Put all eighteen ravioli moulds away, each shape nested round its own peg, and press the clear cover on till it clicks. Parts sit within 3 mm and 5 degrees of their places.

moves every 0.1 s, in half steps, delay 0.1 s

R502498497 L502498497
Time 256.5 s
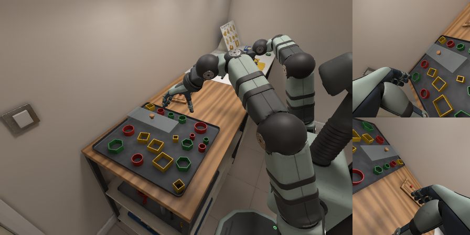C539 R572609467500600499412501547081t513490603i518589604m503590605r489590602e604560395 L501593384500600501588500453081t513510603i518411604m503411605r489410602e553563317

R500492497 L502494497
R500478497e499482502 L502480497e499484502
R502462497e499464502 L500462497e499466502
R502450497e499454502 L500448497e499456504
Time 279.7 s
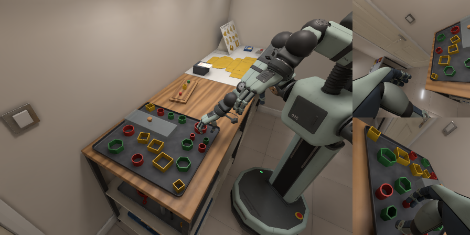C539 R537654412500600500400500493038t513514605i520564605m505565606r491534555e607553436 L556578365500600501594500534081t513510603i518411604m503411605r489410602e642548359

R502524494
hold
hold
hold
hold
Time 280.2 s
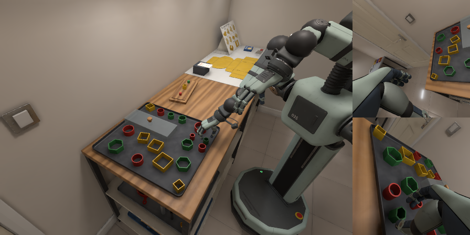C539 R537659411500600500400500492038t513514605i520564605m505565606r491534555e603556434 L556578365500600501594500534081t513510603i518411604m503411605r489410602e642548359

hold
R500500503
hold
hold
hold
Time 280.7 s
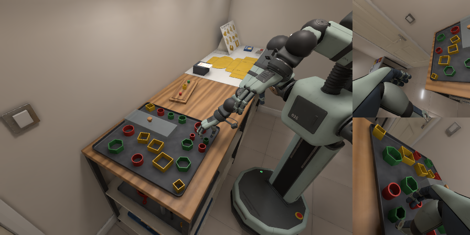C539 R537659411500600500400500492038t513514605i520564605m505565606r491534555e603556434 L556578365500600501594500534081t513510603i518411604m503411605r489410602e642548359

R503510500500498500500
R501524498t500502500i500499500m500497500
R500530500t500505500i500495500m500494500
R500526500t500505500
R502516501t500505500i500495500m500494499
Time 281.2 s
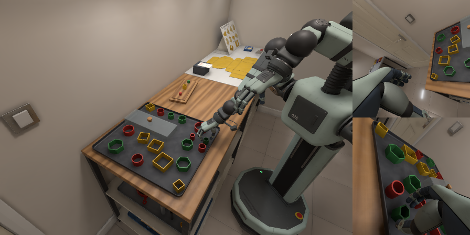C539 R537664411500600500400500491032t513517605i520562605m505561606r491534555e600559433 L556578365500600501594500534081t513510603i518411604m503411605r489410602e642548359

Rt500504500i500495500m500494499
Rt500504500i500495500m500494500
Rt500499500i500495500m500501500
Rt500504499i500499500m500499499
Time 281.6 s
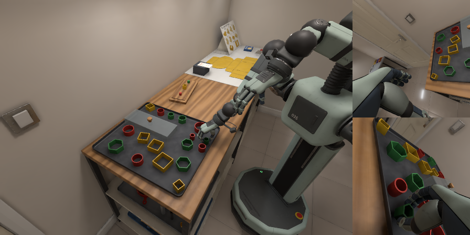C539 R537665411500600500400500491024t513519605i520557605m505556606r491534555e599560432 L556578365500600501594500534081t513510603i518411604m503411605r489410602e642548359

Rt500509498i499499499m500497498r500500499
R503496500t501514497i499497499m500495498r500500497
R503482500t501512497i499495498
R503462500m500494498
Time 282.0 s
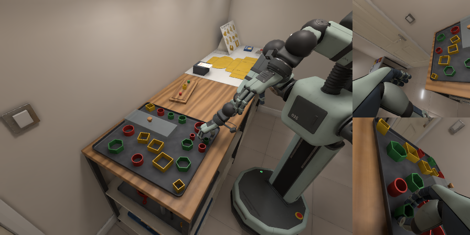C539 R537665411500600500400500491023t513521604i520557605m505557605r492534553e600559433 L556578365500600501594500534081t513510603i518411604m503411605r489410602e642548359

R502444501i500494498r500500498
R504434505i500494499r500500498
R502432524500506500500r500500498
R499438547500512500500
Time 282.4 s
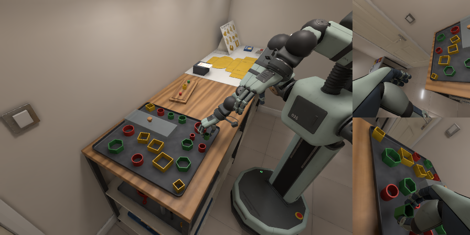C539 R537653412500600500400500492023t513521604i520556605m506556605r492534551e607552438 L556578365500600501594500534081t513510603i518411604m503411605r489410602e642548359

R494456576500518500500r500501498
R491474599500520500500
R491490609501520498500
R492496611500520500500r500501498
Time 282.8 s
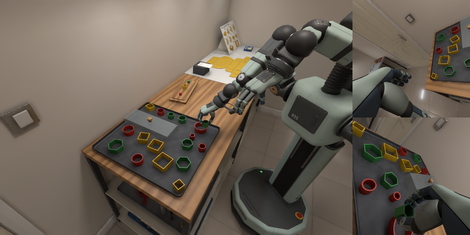C539 R535645429500600500400500504023t513521604i520556605m506556605r491535549e609548448 L556578365500600501594500534081t513510603i518411604m503411605r489410602e642548359

R492498611500520500500
R494498609500518500500
R492498611502518501500
R492498611502520501500
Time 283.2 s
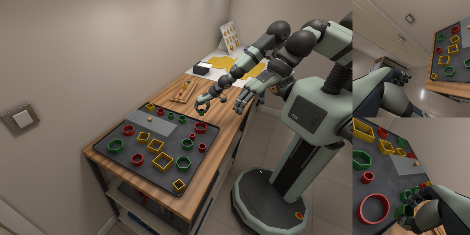C539 R533645452500600500402500518023t513521604i520556605m506556605r491535547e608547459 L556578365500600501594500534081t513510603i518411604m503411605r489410602e642548359

R494498609500520500500
R492498608500520500500
R492498608500520500500
R492498608502520501500
